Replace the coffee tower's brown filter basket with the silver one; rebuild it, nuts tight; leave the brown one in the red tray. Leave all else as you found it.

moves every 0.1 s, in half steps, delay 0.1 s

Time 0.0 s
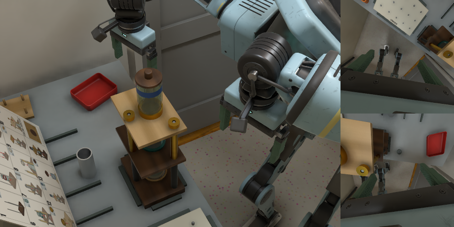C549 R478695462500600500427500568110e493656536 L539677388501600500427500569110e605641353

hold
B500500495
B499502483
B498504466
B498505451
B497506441
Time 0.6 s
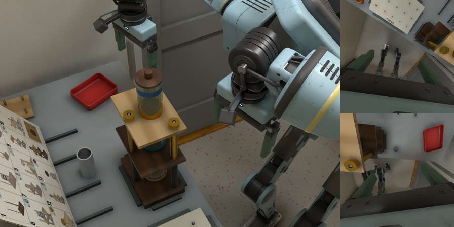C549 R479695471501600500432500573110e498656542 L535677393501600500432500574110e600641353

B497506436
B497506435
B497506439
B498505448
B498504460
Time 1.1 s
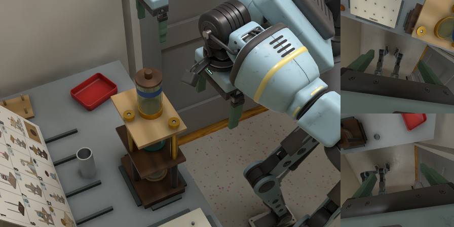C549 R490695505500600500453500588110e528657570 L524677415501600500453500588110e574641360

B499503476
hold
hold
hold
hold
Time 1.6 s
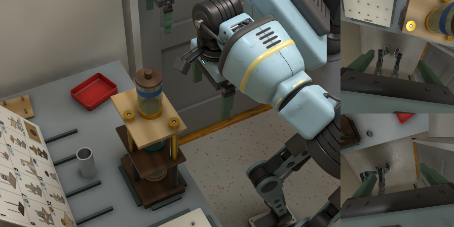C549 R492695509500600500457500590110e533656573 L522677418501600500457500590110e571641362

hold
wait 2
E500497
E500481
E500454
E500422
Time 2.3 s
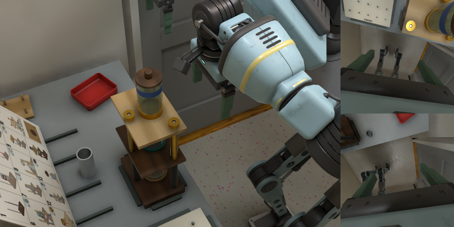C549 R492695509500600500457500590110e533656573 L523677419501600500457500590110e571641362

E530421
E579447
E621475
E625509
E583555
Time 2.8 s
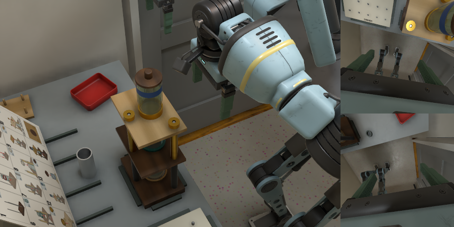C549 R492695509500600500457500590110e533656573 L523677419501600500457500590110e571641362

E541584
E514586
E504562
hold
hold
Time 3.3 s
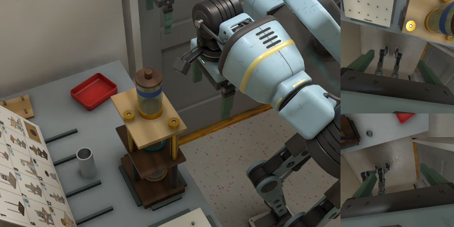C549 R492695509500600500457500590110e533656573 L523677419501600500457500590110e571641362

hold
hold
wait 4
R499500502
R499500504499502502500
R498500506497504501500
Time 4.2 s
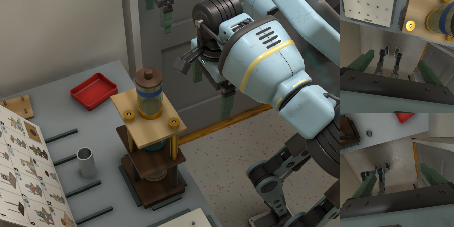C549 R492695510500600500457500590110e533657573 L523677419501600500457500590110e571641362

R499498508497504501500e508504507
R499498510497504503500e511506510
R499500510495504503500e509512511
R498500512495506503500e509514511
R497500514495506503500e509516511
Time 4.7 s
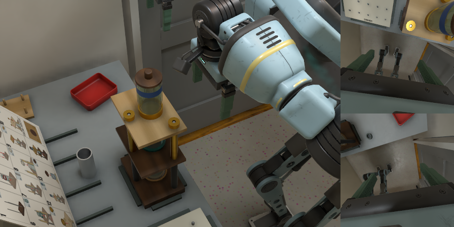C549 R492695512498600496461503592110e535659575 L523677419500600500457500590110e571641362

R497500514494506504500e510520514
R495502513492508504500e510522514
R496502511492508504500e510524514
R496502511492508504500e508528513
R497504508490506505500e508532513
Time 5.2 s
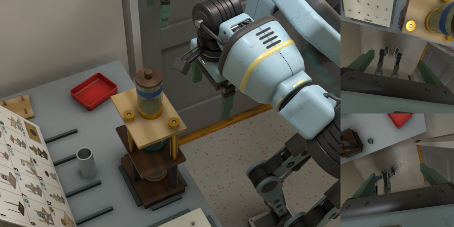C549 R490695516494599489468508594110e538667580 L523677419501600500457500590110e571641362

R496506505488506504500e503534510
R495506503490506505500e501534509
R492504497490504505500
R494504494488502504500e495534503
R493506489488502504500
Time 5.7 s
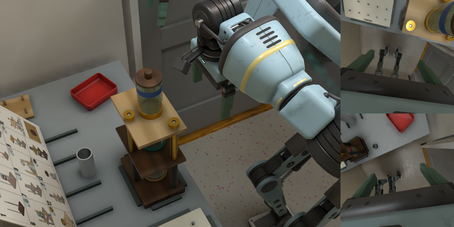C549 R489697516489597480471516594110e538675582 L523677419500600500457500590110e571641362

R493502483490500505500
R491502478490498505500
R492500474490498505500e482534492
R492496468489498507500e473536487 Le500500500
R491494465491496508500e468528483
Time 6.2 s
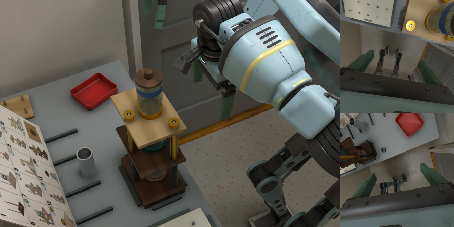C549 R487697509484594469469525592110e533686581 L523677419500600500457500590110e571641362

R493488459491494508500e465522480
R494486456493492508500e465518478
R496484454495492509500e467510478
R497480453496492511500e465504473
R497478453496492511500e465498471
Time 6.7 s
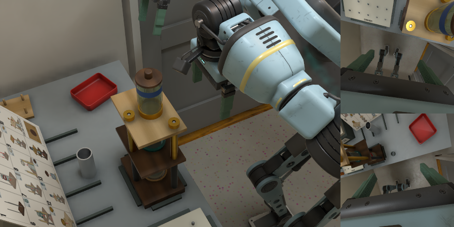C549 R485693498479590463461528588110e525690575 L523677419501600500457500590110e571641362

R499476453497492509500e467494472
R501474454498492512500e469490473
R505474455500492513500e470486471
R507472456502492513500e472478471
R506470458502492513500e475472473
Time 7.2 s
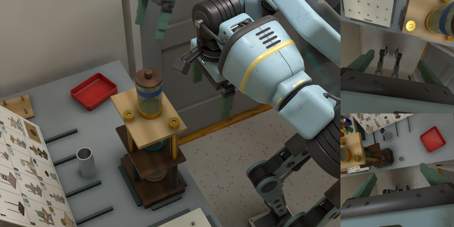C549 R486686485472587460452524584110e516688567 L523677419501600500457500590110e571641362

R507470460502492513500e477472473
R508472465504494514500e481472475 Le500500500
R509474467504494514500e485470476
R510474470504494514500e487470477
R509474473504496514500e489470477
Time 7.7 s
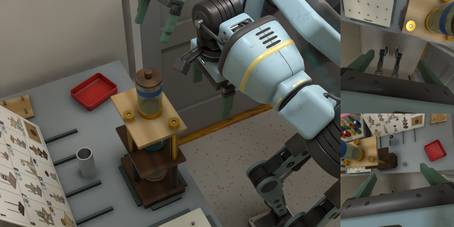C549 R488678475464584460444514581110e510680559 L523677419501600500457500590110e571641362

R508478477502498511500e493472483
R509480480503498510500e494474485
R508480482503498510500e494476485
R508482484503498510500e498476489
R506486487504498508500e501476492
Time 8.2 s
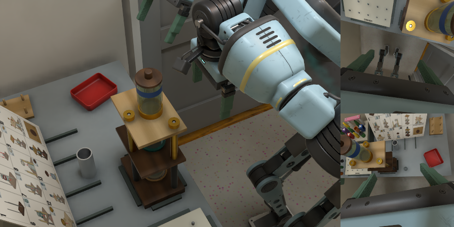C549 R491672469456581462441505580110e508672554 L523677419501600500457500590110e571641362

R505488491502498507500
R503492492501500504500
R502494494501500503500
R501496496501500503500
hold
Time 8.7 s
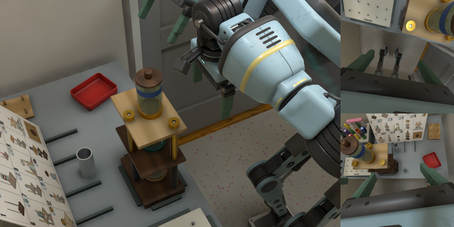C549 R492670467452580464440500580110e507668551 L523677419501600500457500590110e571641362

hold
hold
L496506494509498505460
L493512489518498510460
L489518483525498515460
L486520480528496518460
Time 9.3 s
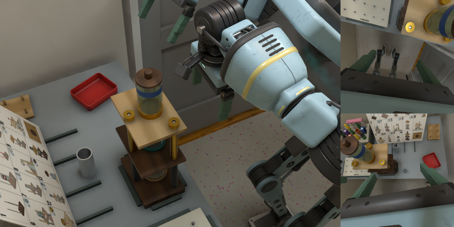C549 R492670467452580464440500580110e507668551 L522679417495599509456490589089e573645353

L486520478529494520460
L486520478531496521469
L486520478532496519500
L486520478532496519500e538550439
L486520478531496521500e543550441
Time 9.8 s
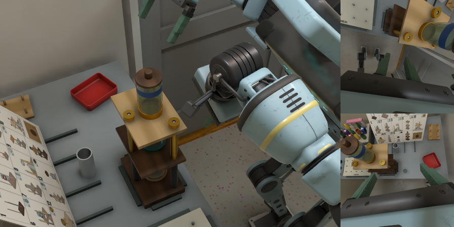C549 R492670467452580464440500580110e507668551 L518684412478592533457460581036e579656338

L486518478531496521500
L486518478532496519500
L487518477532496519500
L487518477532496519500
L487516477532496519500
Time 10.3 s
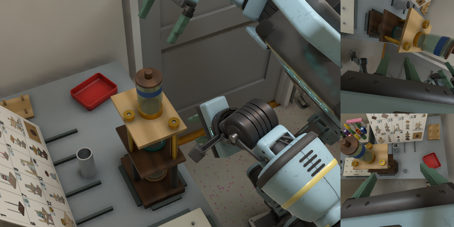C549 R492670467452580464440500580110e507668551 L514690405459569559466428560036e593675322

L487516475531494521500
L487516475531494521500
L487516475532496519500
L487516475532496519500e535560489
L489516475531496521500e537560491
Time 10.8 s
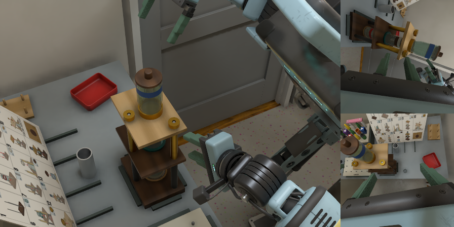C549 R492670467452580464440500580110e507668551 L511694399446543573478410537036e602689317

L489516475531496521500
L490514473532496519500
L490514473530496519500
L492512480523498514500
L494508485516498510500
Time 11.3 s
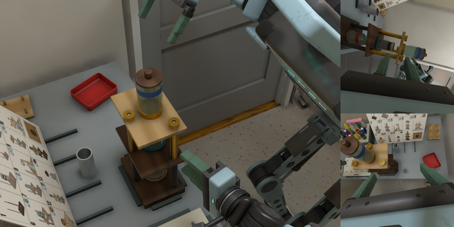C549 R492670467452580464440500580110e507668551 L508698391438507578496400506036e611713318

L496504492508498507500
hold
hold
hold
R505498474500498500476
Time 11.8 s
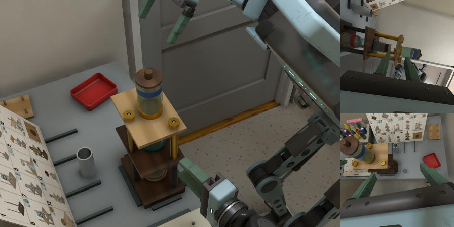C549 R492670467452580464440500580110e507668551 L507699390437500577500400500036e611716319

R510496446e482476454
R514496420e477466431 L501500498
R519494405
R519494401500498500500
R518494405
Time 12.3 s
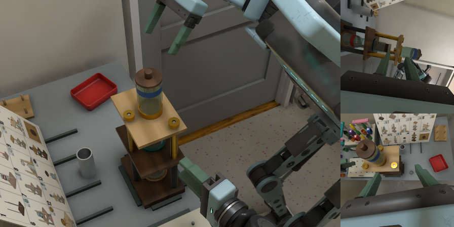C549 R495669451452580463439500579086e502662536 L507699390437500578500400500036e611716319

R515496425499498502500
R511496449
R505496474
hold
R500500500
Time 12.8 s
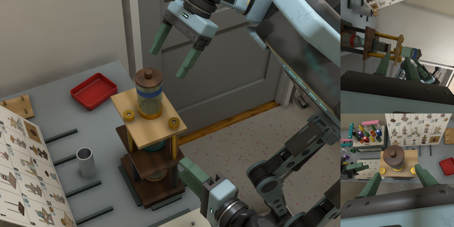C549 R498668433452580463438500579086e499657519 L507699390437500578500400500036e611716319

hold
R498504499500500500494
R490516492
R480532485
R472542478e491522495
